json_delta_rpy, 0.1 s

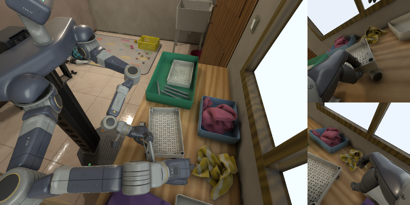R 615 -331 227, 4 34 -94, 99 14 9, 52, tips 15 13 124, 24 80 125, 7 80 125, -10 40 66, -21 39 60. L 481 -200 65, 37 -13 -92, -92 -22 -34, 0, tips 15 -41 123, 23 -52 125, 7 -53 125, -10 -40 61, -21 -40 55. Base. Camera 547 -509 788, -7 64 -76, 99 12 1

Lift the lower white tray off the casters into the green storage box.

{"left": {"position": {"x": 0.7, "y": -0.6, "z": 2.5}, "rotation": {"roll": 1.1, "pitch": -0.4, "yaw": 0.0}, "little": {"little_x": -0.5, "little_y": 0.0, "little_z": -1.6}}}
